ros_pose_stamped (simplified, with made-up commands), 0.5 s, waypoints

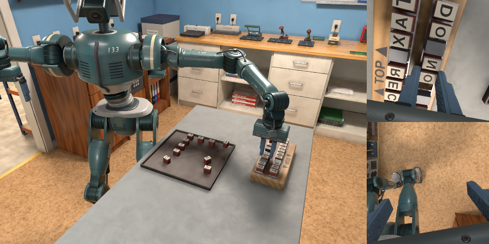R 271 -310 1076, 0 0 -100, 0 -100 0, 110. L 340 657 919, -2 0 -100, -41 -91 1, 23. Base. Camera 1124 431 1488, -86 -8 -50, -9 100 -1
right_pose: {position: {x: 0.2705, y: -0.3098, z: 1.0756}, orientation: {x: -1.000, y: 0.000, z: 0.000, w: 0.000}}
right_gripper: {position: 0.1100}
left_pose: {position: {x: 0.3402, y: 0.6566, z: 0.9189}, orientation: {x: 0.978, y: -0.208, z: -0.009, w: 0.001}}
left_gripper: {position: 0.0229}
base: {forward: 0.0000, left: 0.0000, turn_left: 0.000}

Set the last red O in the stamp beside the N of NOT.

right_pose: {position: {x: 0.2706, y: -0.3096, z: 1.0757}, orientation: {x: -1.000, y: 0.000, z: 0.000, w: 0.000}}
left_pose: {position: {x: 0.3402, y: 0.6566, z: 0.9179}, orientation: {x: 0.978, y: -0.208, z: -0.009, w: 0.001}}
left_gripper: {position: 0.0379}
base: {forward: -0.0002, left: 0.0001, turn_left: 0.000}
